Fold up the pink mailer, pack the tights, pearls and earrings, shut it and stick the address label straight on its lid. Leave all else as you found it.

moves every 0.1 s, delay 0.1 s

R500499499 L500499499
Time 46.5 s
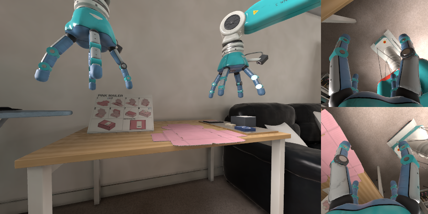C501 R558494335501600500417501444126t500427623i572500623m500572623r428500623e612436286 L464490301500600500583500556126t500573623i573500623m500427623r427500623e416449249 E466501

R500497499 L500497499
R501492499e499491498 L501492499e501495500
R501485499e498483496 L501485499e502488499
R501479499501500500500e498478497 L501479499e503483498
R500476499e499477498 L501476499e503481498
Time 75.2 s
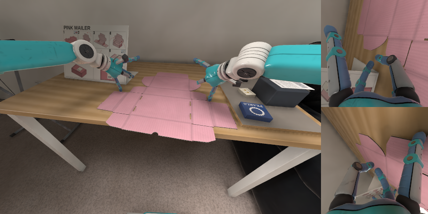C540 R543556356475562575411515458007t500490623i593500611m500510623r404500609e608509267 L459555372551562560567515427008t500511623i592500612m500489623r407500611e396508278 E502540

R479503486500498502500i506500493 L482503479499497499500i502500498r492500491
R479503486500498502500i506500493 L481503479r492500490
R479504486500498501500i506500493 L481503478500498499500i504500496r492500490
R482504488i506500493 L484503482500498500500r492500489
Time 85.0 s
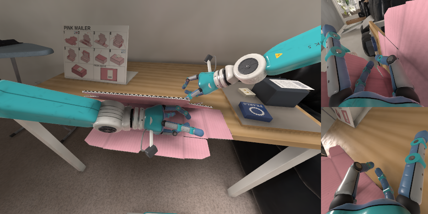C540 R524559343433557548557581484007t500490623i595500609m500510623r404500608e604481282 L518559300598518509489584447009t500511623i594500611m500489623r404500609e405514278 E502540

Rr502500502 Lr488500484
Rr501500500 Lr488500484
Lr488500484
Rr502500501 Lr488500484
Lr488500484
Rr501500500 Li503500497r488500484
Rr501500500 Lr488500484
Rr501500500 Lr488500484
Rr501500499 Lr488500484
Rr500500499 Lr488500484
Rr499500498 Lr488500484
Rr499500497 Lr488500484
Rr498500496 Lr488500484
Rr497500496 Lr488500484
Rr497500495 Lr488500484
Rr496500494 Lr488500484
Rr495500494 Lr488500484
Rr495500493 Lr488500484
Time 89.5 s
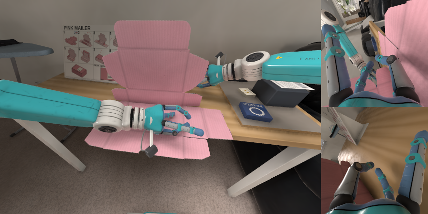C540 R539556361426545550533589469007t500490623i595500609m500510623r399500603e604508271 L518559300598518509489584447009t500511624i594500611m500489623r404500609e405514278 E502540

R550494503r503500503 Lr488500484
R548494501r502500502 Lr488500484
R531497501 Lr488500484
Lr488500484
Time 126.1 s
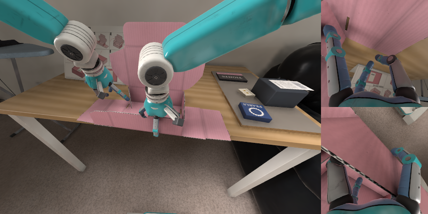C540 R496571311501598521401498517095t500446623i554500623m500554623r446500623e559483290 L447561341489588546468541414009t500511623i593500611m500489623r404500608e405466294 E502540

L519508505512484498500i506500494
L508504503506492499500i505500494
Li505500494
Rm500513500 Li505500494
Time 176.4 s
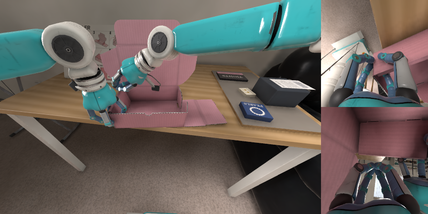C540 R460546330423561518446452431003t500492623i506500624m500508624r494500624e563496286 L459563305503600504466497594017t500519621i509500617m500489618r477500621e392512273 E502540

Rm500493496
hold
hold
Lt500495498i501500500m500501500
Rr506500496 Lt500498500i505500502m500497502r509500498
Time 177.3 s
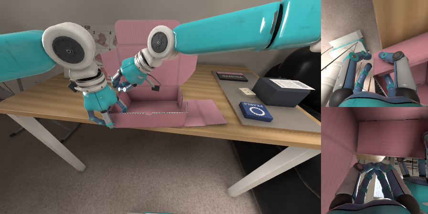C540 R460546330423561518446452431003t500492623i506500623m500508624r494500623e563496286 L460564305503600506454496589032t500523623i521500622m500478623r475500623e393514272 E502540

L501501501502481499500t500503501
Rr506500497 L501501501502481498500
L501501500502483498500t500499499i496500500m500505500
L499501499501490499500r501500499
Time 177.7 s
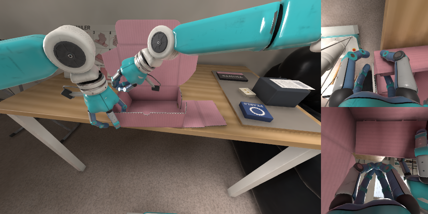C540 R460546330423561518446452431003t500492623i506500623m500508624r494500623e563496286 L460564306503599510432495573037t500526624i523500623m500477623r475500624e394517269 E502540

Li496500500
Rm500494497 L498500499t500491497i491500496m500510495r514500495
Lt500481492i477500487m500523486r529500486
Ri495500497 Lt500475486i470500478m500530477r537500476
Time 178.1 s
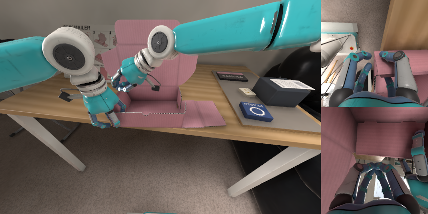C540 R460546330423561518446452431003t500492623i506500623m500508624r494500623e563496286 L460565305503599510430495571020t500522622i512500619m500489619r478500622e393517269 E502540

Lt500477487i479500485m500521485r534500478
Lt500483491i490500494m500511494r527500485
hold
Lm500511493r524500485
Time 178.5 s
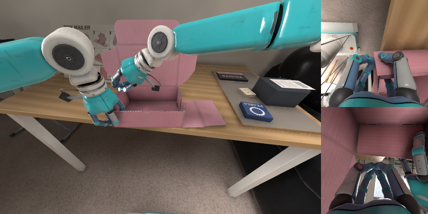C540 R460546330423561518446452431003t500492623i506500623m500508624r494500623e563496286 L460565305503599510430496571014t500520622i507500616m500493616r482500622e393517269 E502540

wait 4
L500499499
L500499498
hold
Rt500503498
hold
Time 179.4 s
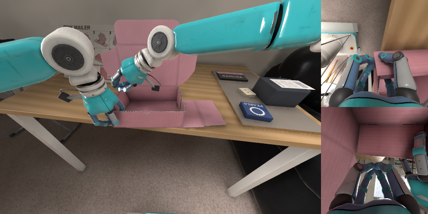C540 R460546330423561518446452431003t500492623i506500623m500508624r494500623e563496286 L460565305503599510430496571014t500520622i507500616m500493616r482500622e393517269 E502540

Rr505500497 Li491500494m500510493r523500486
Ri495500497 Lt500487494i495500497m500506497r519500490
Lt500490495i498500499m500503498r515500492
Rt500499500i502500500m500502500r498500500 Lt500492496i501500500m500501499r513500493
Rt500501500i501500500m500500499r501500500 Lt500493497i502500501m500499501r511500495
Rr501500500 Li502500501m500498501r510500495
Ri499500500 Lt500493497i502500501r509500496
Rt500503500 Lt500495498i504500502m500497501r506500497
R495504500500495500500 Lt500497499i506500503m500494503r503500499
R487512500500487500500t500504499i503500499m500503499
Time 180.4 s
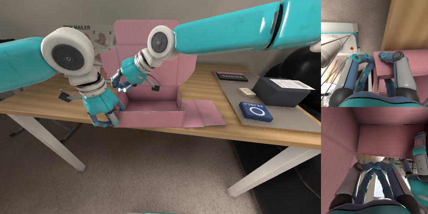C540 R460546330423561517447452431004t500492624i508500624m500509623r492500624e562497286 L460565305503599510430495571018t500521622i511500618m500490618r482500622e393517269 E502540

R487515497500488501500t500502497i498500497m500499498r503500497
R495512497500494501500t500503497i496500497m500497497r504500496
R502510499m500496498 Lt500497499
R503512500m500496499
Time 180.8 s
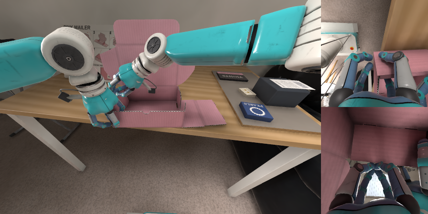C540 R456551329420560506457451425004t500492623i505500621m500509622r493500622e554502283 L460565305503599510430495571023t500522622i515500620m500485620r481500622e393517269 E502540

R503512501t500509495i491500494m500486493r513500492
Rt500519487i478500482m500473480r527500479 L501499500t500495498i499500500m500502499r505501498
Rt500526479i470500471m500465467r535500467 Lt500494497i497500499m500504498r507501497
R503511501i470500473m500466469r534500468 Lt500493497i495500498m500505497r509501496
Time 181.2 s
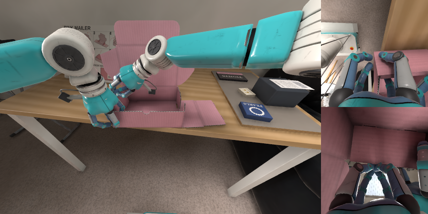C540 R456552329420560506457451424000t500493622i503500619m500507621r495500621e554502283 L460565305503599510430495571023t500522622i514500620m500486620r481500622e393517269 E502540

Rt500525480 Lt500492496i495500497m500505497r510501495
Lt500491496i495500497m500505498r511501495
Rr534500468 Lr512501495
R503512501
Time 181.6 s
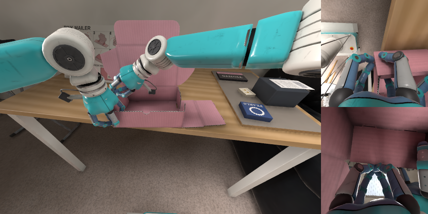C540 R456552329420560506457451424000t500494622i502500619m500507621r495500621e554502283 L460565305503599510430495571016t500521622i509500617m500492617r482500622e393517269 E502540

R503514501i470500473m500466469 Lr511501495
Rt500526480r535500468 Lt500491496r511501495
hold
Rr535500467
Ri470500472
hold
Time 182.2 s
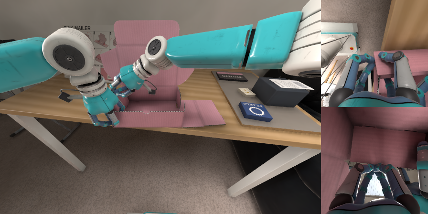C540 R456552329420559506457451424000t500494622i502500619m500507622r495500622e554502283 L460565306503599510430495571016t500521622i509500617m500492617r482500622e393517269 E502540

R503511501 Lr511501495
R502507500e501498501 Lr511501495
R503506500500502498500e504497502 L501499499500502500500r511501495
R507506499501504499500 L503499499500503500500i500500501m500500499r510501495
R510506499501505499500 L505499498500504500500r510501495
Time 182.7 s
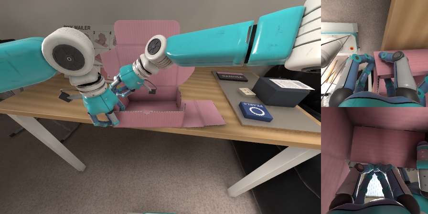C540 R456552329421560508456451425000t500494622i502500619m500507622r495500622e556501283 L460565305503599510431495572016t500521622i509500617m500492617r482500622e394517269 E502540

R512506499500505499500 L506499498500504500500i499500499m500501499r511502494
R512506499500505499500 L505499498500504500500r511501494
R512507498500505499500 L504499497500505500500t500493497i500500499m500500501r510501496
R512507498500505499500 L505498497500505500500t500492497i499500500m500502500r511501495
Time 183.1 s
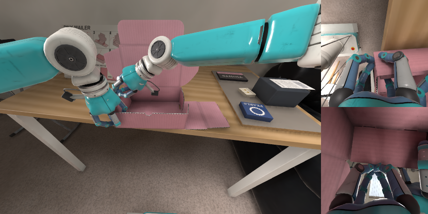C540 R460552329421560513451451428000t500494622i502500619m500507622r495500622e562500285 L462565305504599510435495576016t500521622i509500617m500491617r481500622e394517270 E502540

R512507498500505499500 L505499498500504500500t500491496m500502499r512501494
R513507499500505499500 L505499498500504500500t500489496i497500499m500504498r514501494
R513507499499505499500 L505499498500504500500t500490496r513501495
R510507499 L504499498500503500500t500493498i501500501m500500501r510501497
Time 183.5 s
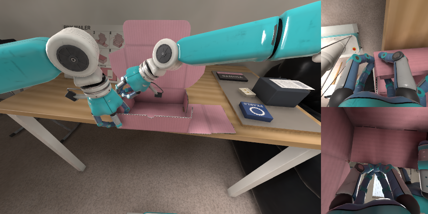C540 R463552328422560518447451431000t500494623i502500619m500507622r495500622e567498286 L464565304505599510440495580016t500521622i509500617m500492618r481500622e395517271 E502540

Lt500492497i500500501m500501500r511501496
Lt500490496i498500499m500503499r513501494
Lt500489495i496500498m500505497r514501493
R505507500 Lr514501493
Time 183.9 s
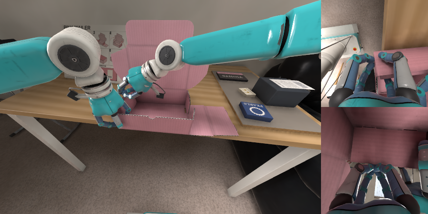C540 R464551328422560518446450432000t500494623i502500619m500507622r495500622e567498286 L465565304505599510441495581016t500521623i509500618m500492618r481500622e396517271 E502540

R504499499t500519484i476500479m500472476r529500475 Lm500504498r514501493
R503488499t500500496i499500496m500494493r505500493 Lm500503498r514501493
R501485500500501496500t500483500i523500503m500519501r480500500 Lt500490495i498500499m500502499r513501494
R500489500499501491500t500479501i529500503m500524501r474500501 Lt500491496r511501495
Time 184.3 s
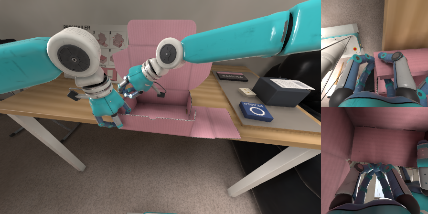C540 R464549328423561518445451432004t500491621i504500619m500508621r494500621e568494287 L465565303505599509441495581015t500520622i508500618m500492618r483500622e395517270 E502540

R500495500498500488500t500479502r476500503 Lt500493497i501500501m501500500r508501497
R500497500498500488500i514500502 Lt500494497i502500501r507501497
R500497500497500488500e484482504 Lr507501497
R501497500497500488500
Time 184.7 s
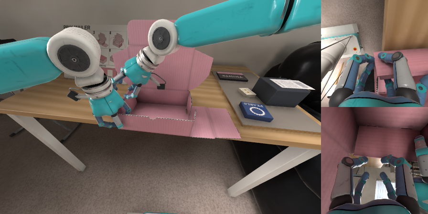C540 R465548328434574516438459434048t500469623i530500623m500530623r470500623e562486289 L465565303505599509441495581015t500520622i509500619m500491618r482500622e396517270 E502540

R500497500497500488500
R500498499497500488500
R500497500498500488500
R501497500498500488500
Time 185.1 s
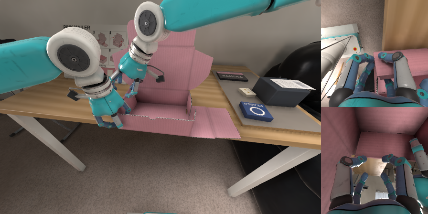C540 R465547328448585512431468435050t500468623i531500623m500531623r469500623e555481290 L465565303505599509441495581015t500520622i510500619m500491618r482500622e396517270 E502540

R500498500497500488500
R500498500497500488500
R500501500498499491500
R500505500
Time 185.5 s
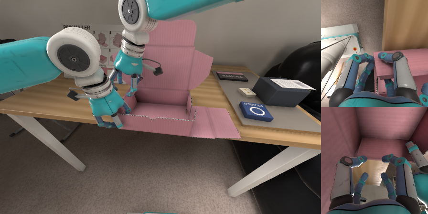C540 R466548328464593509427478436050t500468623i531500623m500531623r469500623e545479288 L465565303505599509441495581015t500520622i510500619m500491618r482500622e396517270 E502540

R500505500
hold
R500500499
hold
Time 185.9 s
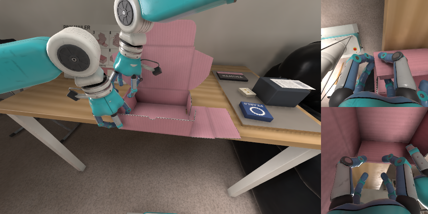C540 R466550328466594508427479436050t500468623i531500623m500531623r469500623e544480287 L465565303505599509441495581015t500520622i510500619m500491618r482500622e396517270 E502540

hold
R500508499
R500521499 Lm501501500r507499498
R501526499 Lm501501500r507499498
